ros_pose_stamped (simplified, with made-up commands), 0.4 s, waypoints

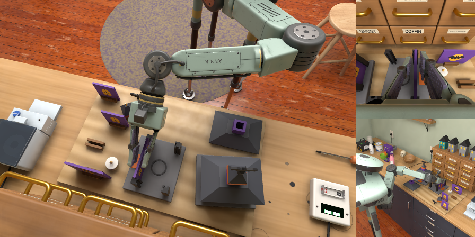R 844 75 117, 81 22 -54, 26 -96 0, 20. Base. Camera 920 242 713, -35 -21 -91, -51 86 -1
pose: {position: {x: 0.8437, y: 0.0752, z: 0.1165}, orientation: {x: -0.871, y: -0.117, z: -0.474, w: 0.063}}
gripper: {position: 0.0200}
base: {forward: 0.0000, left: 0.0000, turn_left: 0.000}

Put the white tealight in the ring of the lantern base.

pose: {position: {x: 0.8536, y: 0.0564, z: 0.1436}, orientation: {x: -0.893, y: -0.082, z: -0.440, w: 0.042}}
gripper: {position: 0.0560}
base: {forward: 0.0002, left: -0.0001, turn_left: 0.000}
